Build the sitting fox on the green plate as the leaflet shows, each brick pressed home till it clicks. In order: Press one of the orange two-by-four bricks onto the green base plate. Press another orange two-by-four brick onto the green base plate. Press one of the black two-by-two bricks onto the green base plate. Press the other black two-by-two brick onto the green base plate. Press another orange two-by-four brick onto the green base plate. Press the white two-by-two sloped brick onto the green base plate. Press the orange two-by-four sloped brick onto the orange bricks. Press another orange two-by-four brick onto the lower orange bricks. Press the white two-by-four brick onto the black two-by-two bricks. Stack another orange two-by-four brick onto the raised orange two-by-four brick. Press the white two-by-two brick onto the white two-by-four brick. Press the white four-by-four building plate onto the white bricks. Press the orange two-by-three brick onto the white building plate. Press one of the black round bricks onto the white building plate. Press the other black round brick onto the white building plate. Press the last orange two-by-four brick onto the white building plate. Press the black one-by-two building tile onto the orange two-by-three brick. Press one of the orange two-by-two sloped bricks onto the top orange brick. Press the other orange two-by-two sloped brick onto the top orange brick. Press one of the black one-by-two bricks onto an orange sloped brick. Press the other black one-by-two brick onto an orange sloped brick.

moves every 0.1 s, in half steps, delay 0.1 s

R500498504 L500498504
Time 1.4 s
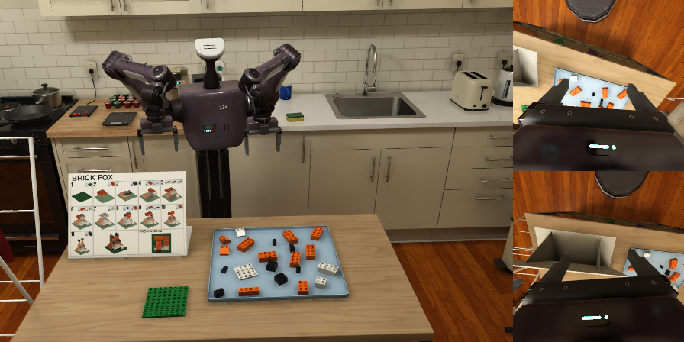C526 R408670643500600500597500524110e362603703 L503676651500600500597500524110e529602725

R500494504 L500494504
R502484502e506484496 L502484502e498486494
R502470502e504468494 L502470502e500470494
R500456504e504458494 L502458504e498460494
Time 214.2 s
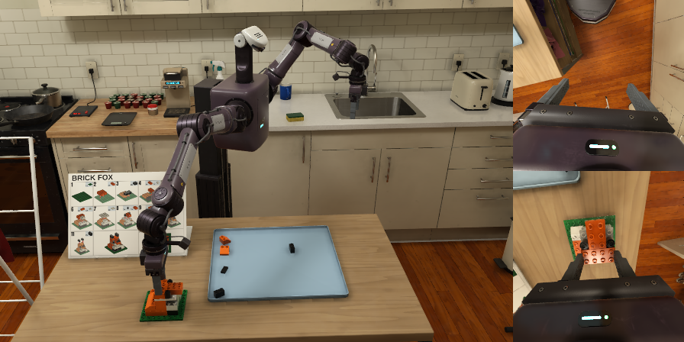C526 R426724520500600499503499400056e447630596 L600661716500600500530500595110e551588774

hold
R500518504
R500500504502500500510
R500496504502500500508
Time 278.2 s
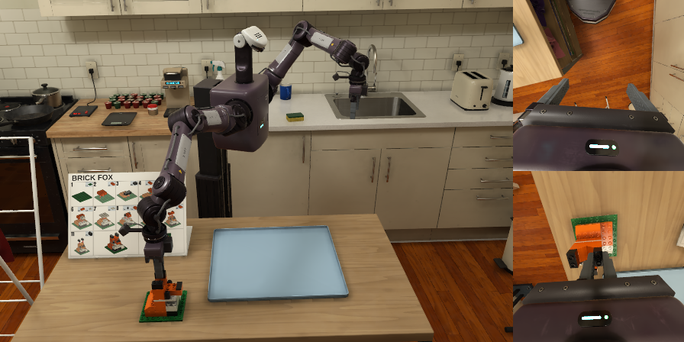C526 R425718525500600499497501600014e441626600 L600661715500600500530500595110e551588775

R500514504
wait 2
R500506504
R500498504502498500510
R500496504
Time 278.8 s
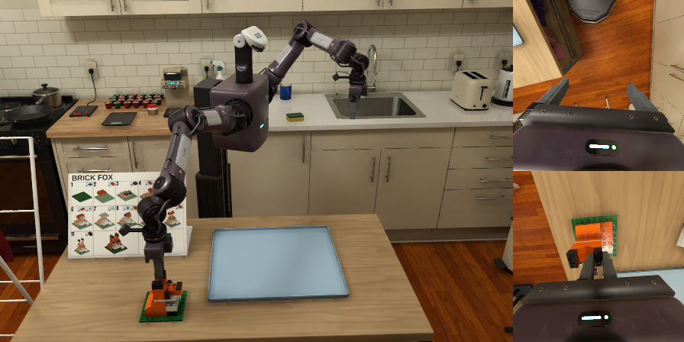C526 R425718525500600500497500600014e441626600 L600661715500600500530500595110e551588775

hold
hold
hold
hold
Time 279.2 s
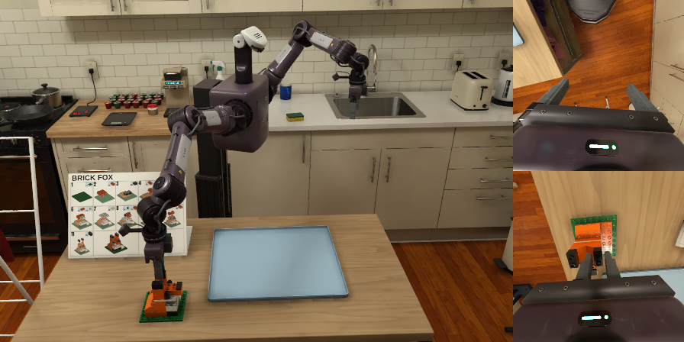C526 R426717525500600500496500600024e441625600 L600661715500600500530500595110e551588775

R498496504
R498488502
R498474504
R500452510
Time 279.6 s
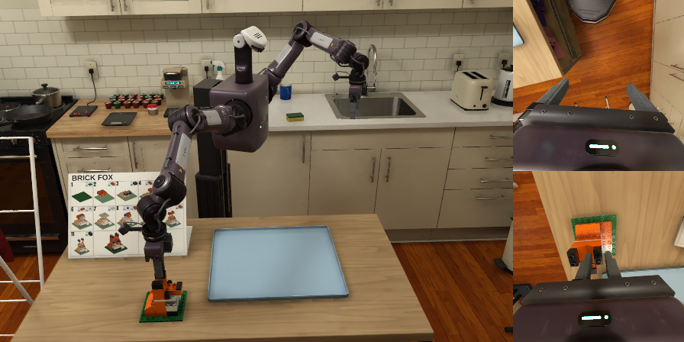C526 R426716525500600501496499600024e441625601 L600661714500600500530500595110e551588775

R504436518
R512442542
R521458568
R525470586
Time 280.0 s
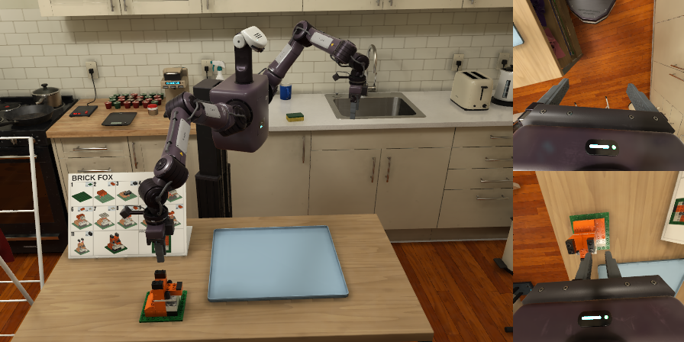C526 R428704533500600500496500600024e436612609 L600661715500600500530500595110e551588775

R529478596
R531482600
R531482598
R529484592
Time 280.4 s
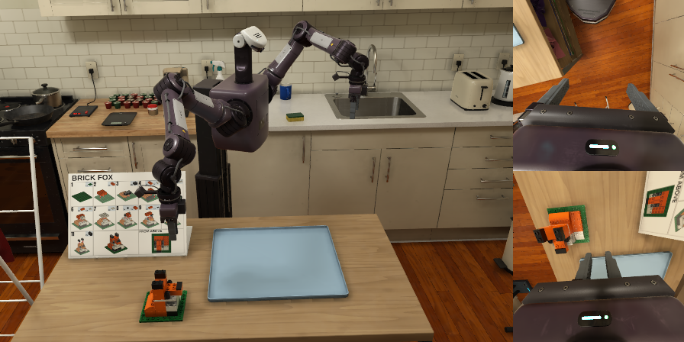C526 R435699554500600500496500600024e425603626 L600661715500600500530500595110e551588775

R527486580e459504554
R519490558e450534534
R508494536e456546514
R502498516e476530502
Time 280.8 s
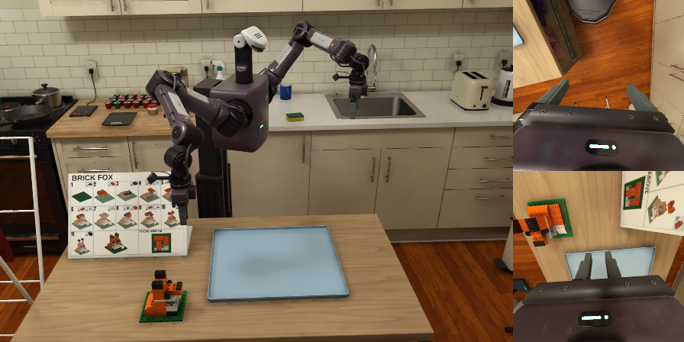C526 R439697566500600500496500600024e418606635 L600661715500600500530500595110e551588774

hold
hold
hold
hold
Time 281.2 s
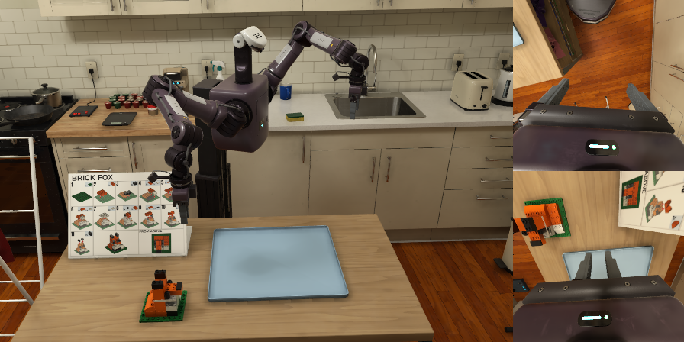C526 R440697567500600500496500600024e415609636 L600661714500600500530500595110e551588774

hold
hold
R498498502
hold
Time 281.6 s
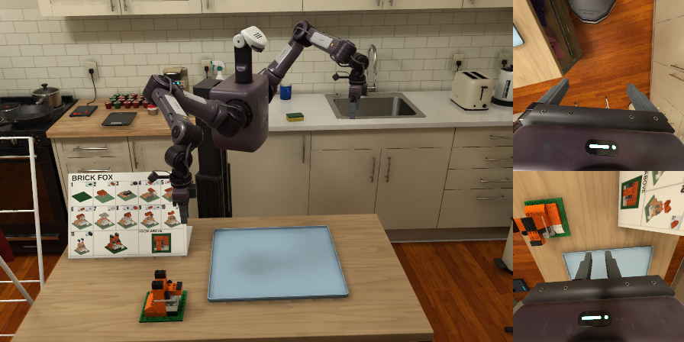C526 R439697567500600500496500600024e415609636 L600661715500600500530500595110e551588775

hold
hold
hold
hold
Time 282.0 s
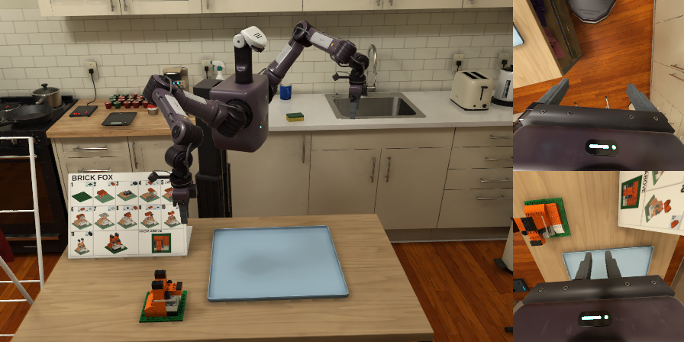C526 R440697567500600500496500600024e415609636 L600661715500600500530500595110e551588775

hold
hold
hold
hold
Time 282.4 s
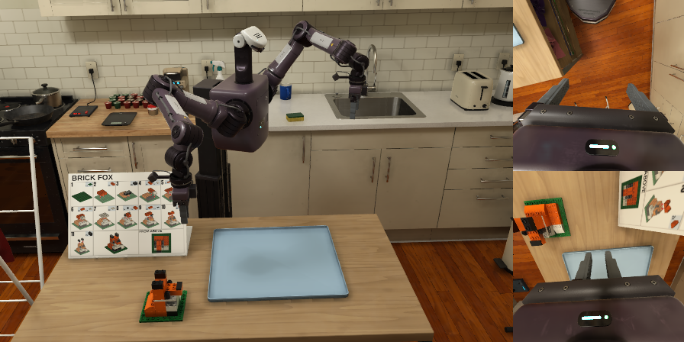C526 R440697567500600500496500600024e415609636 L600661715500600500530500595110e551588775

done
